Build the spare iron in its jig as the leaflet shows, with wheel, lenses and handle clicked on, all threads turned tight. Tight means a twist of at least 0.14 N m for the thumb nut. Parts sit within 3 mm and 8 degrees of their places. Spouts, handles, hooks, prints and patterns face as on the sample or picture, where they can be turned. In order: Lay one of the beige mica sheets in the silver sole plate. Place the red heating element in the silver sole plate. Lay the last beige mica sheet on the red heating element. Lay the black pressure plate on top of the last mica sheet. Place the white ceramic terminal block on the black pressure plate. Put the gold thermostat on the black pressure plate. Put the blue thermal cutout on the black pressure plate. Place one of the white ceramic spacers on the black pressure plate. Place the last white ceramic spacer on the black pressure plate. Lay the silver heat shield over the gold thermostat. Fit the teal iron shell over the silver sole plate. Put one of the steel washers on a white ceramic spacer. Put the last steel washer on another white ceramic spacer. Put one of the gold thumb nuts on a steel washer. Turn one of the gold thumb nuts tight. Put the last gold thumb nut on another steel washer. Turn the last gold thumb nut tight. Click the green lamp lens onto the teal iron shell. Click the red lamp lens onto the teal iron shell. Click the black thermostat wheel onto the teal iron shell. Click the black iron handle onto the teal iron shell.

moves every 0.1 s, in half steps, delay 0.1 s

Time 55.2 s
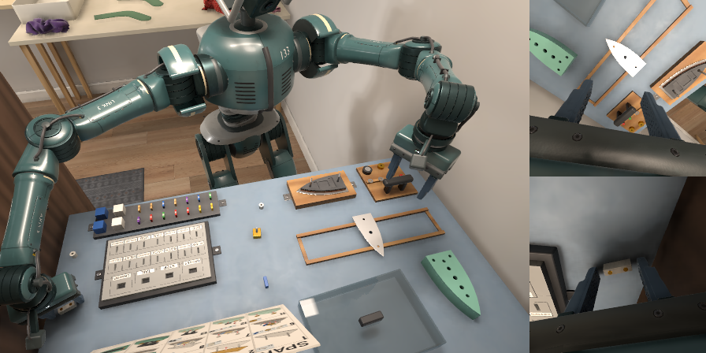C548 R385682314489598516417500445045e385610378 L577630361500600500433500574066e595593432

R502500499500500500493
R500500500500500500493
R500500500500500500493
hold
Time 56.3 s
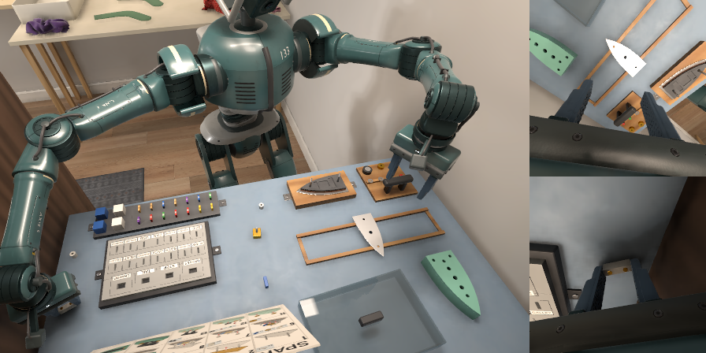C548 R387679314489598516418500443035e384609380 L577630361500600500433500574066e595593432

R578468542500482500500
R590478549502482499500
R593486550502482499500
R595490551502480499500
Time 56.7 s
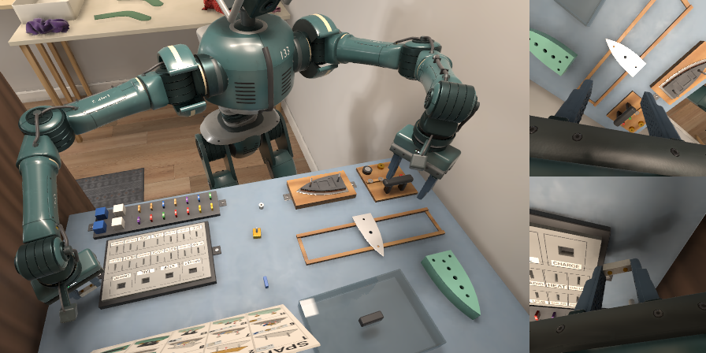C548 R406672325486598514427499432035e380608384 L577630361500600500433500574066e595593432

R596490553502480499500
R596490553502482499500
R597492551502482499500e518488481
R595492551502480499500e525484473
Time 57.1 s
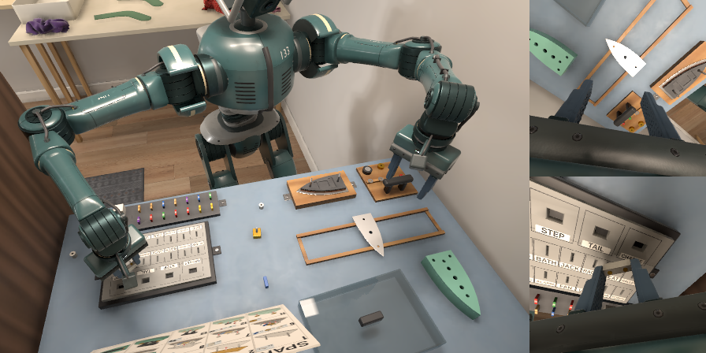C548 R424670335484598512436499423035e381607382 L577630361500600500433500574066e595593432

R595490551502480499500
R595490551502482499500
R595490551502482499500
R595490550501480497500
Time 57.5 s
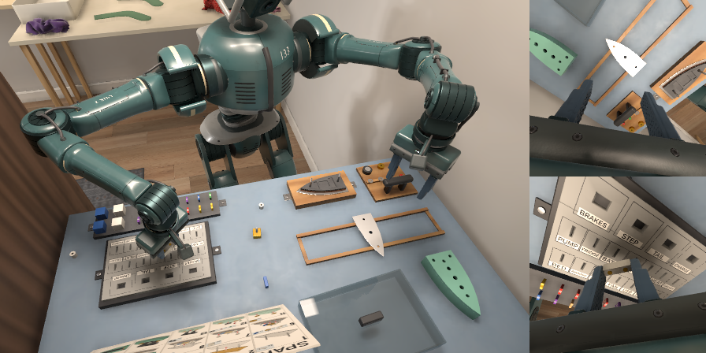C548 R448668348482598510450499413035e390604374 L577630361500600500433501574066e594593432

R595490550501480497500e562478457
R593490550500482500500
R595488551500482500500
R595488551502480499500
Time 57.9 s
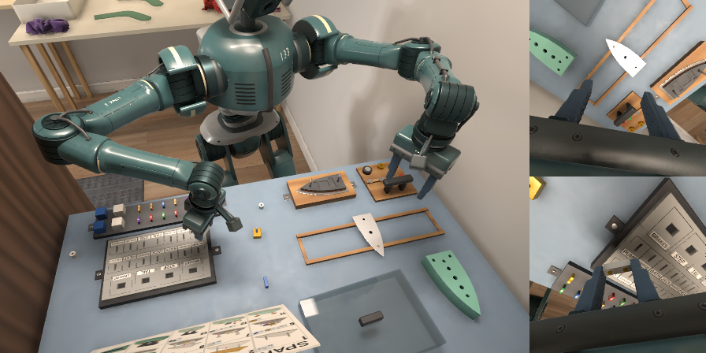C548 R469665360481598507464499407035e406600364 L577630361500600500433501574066e594593432

R595490550501480497500
R595490550501482497500
R595490550502482499500e606484477
R595490550500480500500e605482484
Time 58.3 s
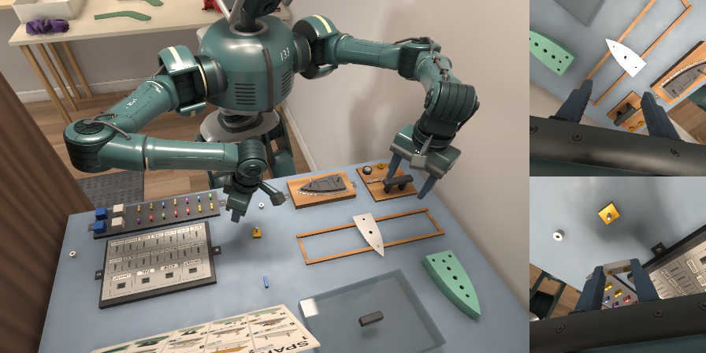C548 R488663370481598505476500403035e428596358 L577630361501600500433501574066e594593432

R595490550499480498500e607488494
R595490550499482498500e608494502
R595490550500482500500e607494509
R595490551502480499500e605492519
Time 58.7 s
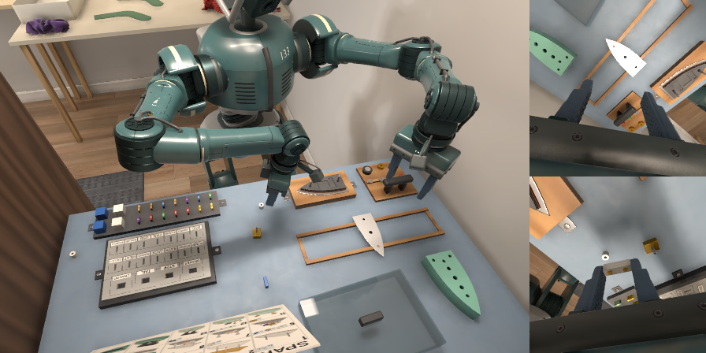C548 R511661383480598501493500400035e452594358 L577630361501600500433501574066e594593432

R595490550501480497500e602496527
R595488550499480498500
R593490550500482500500
R595492550502482499500
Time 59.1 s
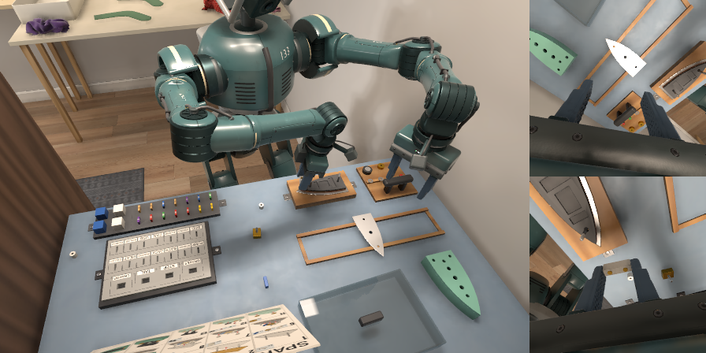C548 R530659393480598499507500400035e475594365 L577630361501600500433501574066e594593432

R592500549501480497500
R577526540499482498500
R557552529499486498500
R531560515499492498500
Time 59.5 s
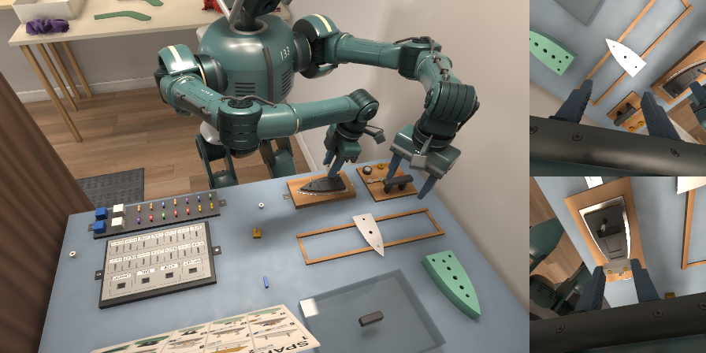C548 R549664404480598497521501402035e492599376 L578630361500600500433501574066e594593432

R508554503
R499532498
hold
hold
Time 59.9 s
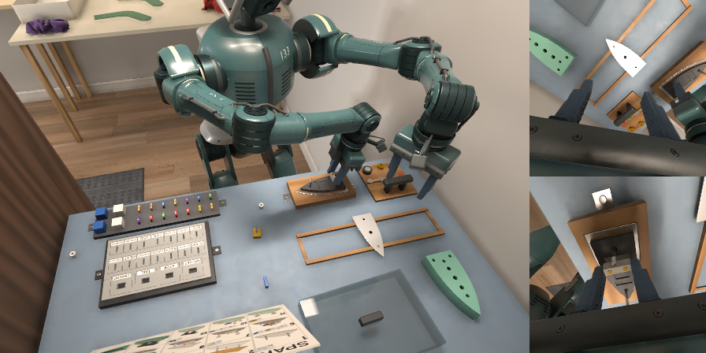C548 R551671405481598496522500403035e493603377 L577630361500600500433501574066e594593432

hold
hold
R498508501
R497518499498498501500
R497520499
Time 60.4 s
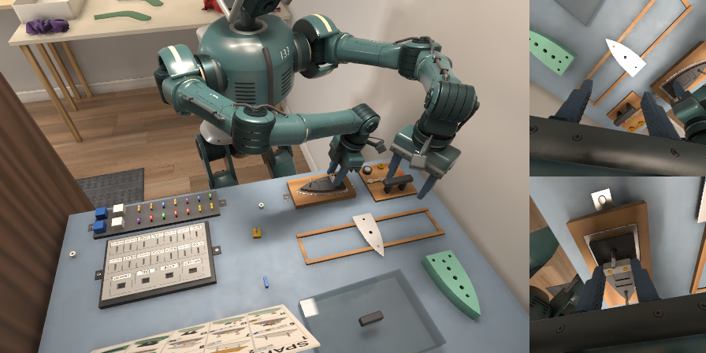C548 R550673405481598495523500403035e493604377 L577630361500600500433501574066e594593432

R500514500
R500508500
hold
hold
R500504500500500500510
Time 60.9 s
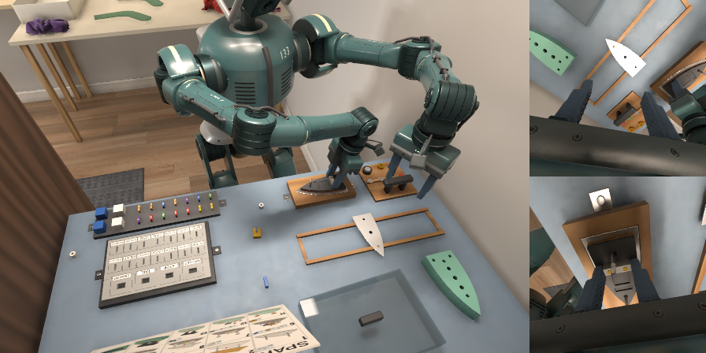C548 R550675405480598495523499403035e494604377 L577630361501600500433501574066e594593432

R500504500500500500509
hold
hold
R501496502
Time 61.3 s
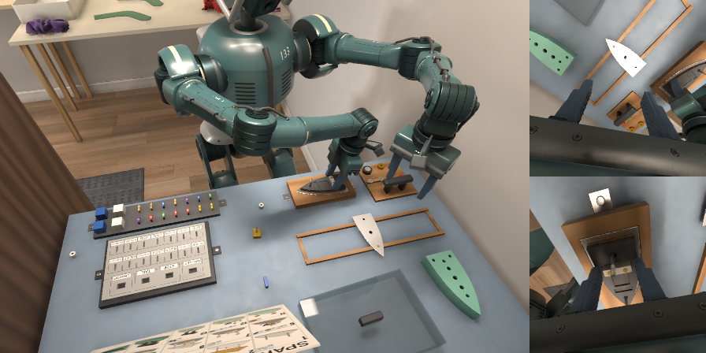C548 R550675404480598495523499403044e494605377 L577630361500600500433500574066e595593432

R500478500
R500454500
R497428497501500497500
R490410493
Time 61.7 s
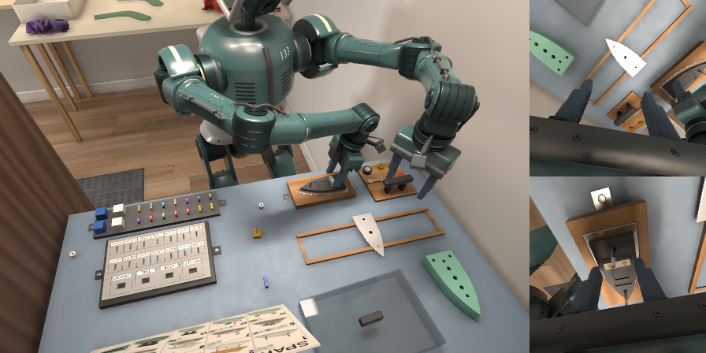C548 R550665405481598495523500403044e492600376 L578630361500600500433500574066e594593432

R475406483502500495500
R460410479503500492500
R451414474502500490500
R448418473501500493500
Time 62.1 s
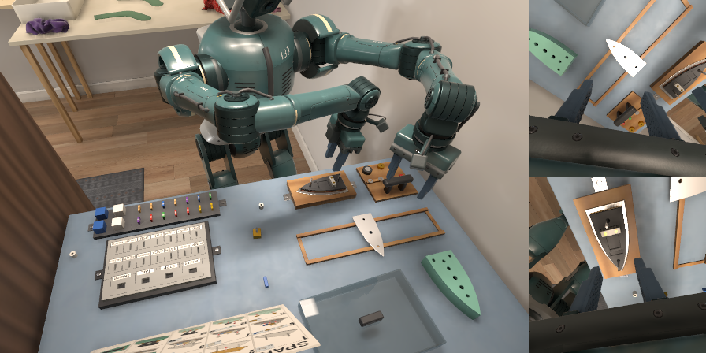C548 R543648401486599496523500403044e480589370 L577630361500600500433500574066e594593432

R448420473501500493500
R449420470503500492500
R447418471503500492500
R447418471501500493500
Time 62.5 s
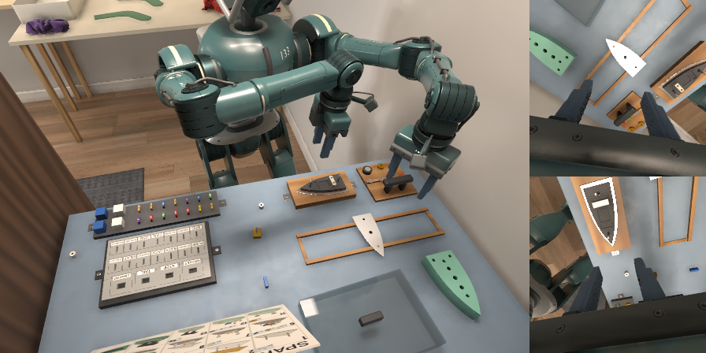C548 R532629394493600498523500403044e465581365 L577630361500600500433500574066e594593432

R450420472501500493500
R453426473501502493500e433462502
R460440479502500495500e439456510
R471456485500500496500e458470510
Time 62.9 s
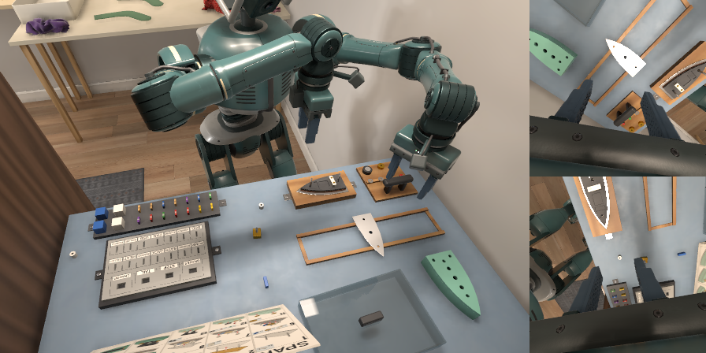C548 R520611388500600499523499403044e450573365 L577630361500600500433501574066e595593432

R487478491
hold
hold
hold
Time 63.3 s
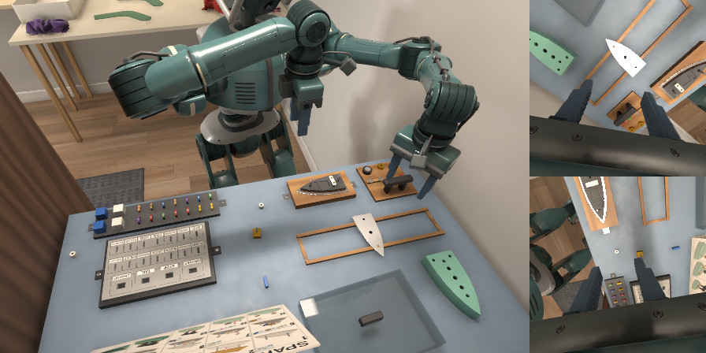C548 R518608387501600499523499403044e448572366 L577630361500600500433500574066e594593432

B500499499
B499496494
B497491484
R497500499502500499500 B494484473
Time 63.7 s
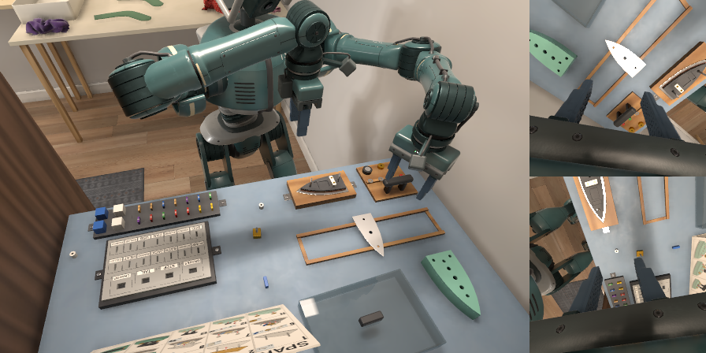C548 R515608386500600499520499402044e444572366 L574631359500600500434500575066e592593429

B492477464
B490473456
R498500501 B489470450
B488468447
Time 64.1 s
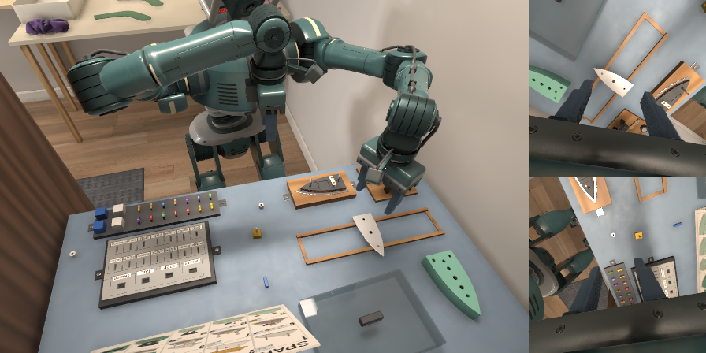C548 R495608382500600499510499400044e418572371 L550630348500600500443500582066e573593414

B488468447
B489469448
B490471452
B491475459
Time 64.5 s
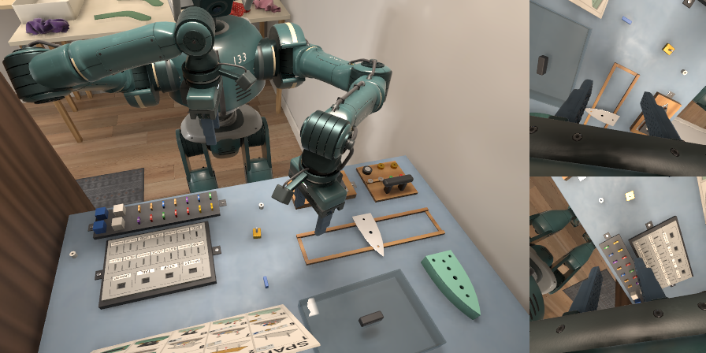C548 R465608380501600499493499400044e388572382 L514630338500600500457500590066e548593399

B493480467
B495486477
B497493488
hold
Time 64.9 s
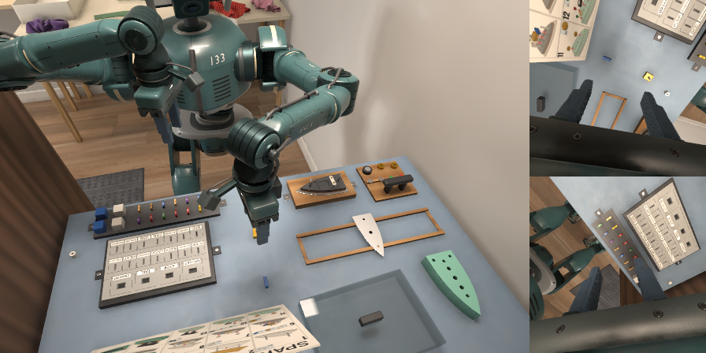C548 R448608381501600499484499401044e375572388 L493630335501600500466501594066e536593394

hold
hold
hold
hold
